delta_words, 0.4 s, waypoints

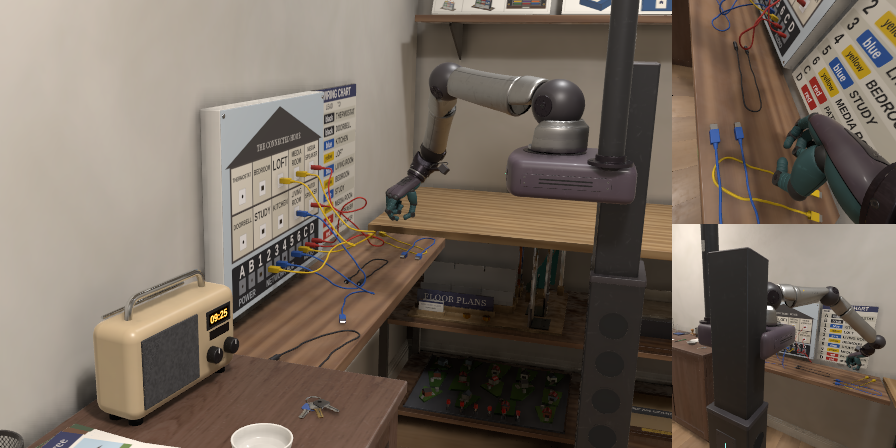R 199 534 2242, -1 100 2, -89 0 -45, 6, tips 18 32 106, 18 63 107, 7 44 75, -10 40 66, -21 39 60. Base. Camera 624, 0 24 97, 100 -1 0

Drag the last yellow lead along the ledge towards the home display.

R left 1 down 29 away 15 tipaway 1 ccw 6 tipleft 1 open 1t500500500i500500500m500500500r500500500l500500500 B500500500
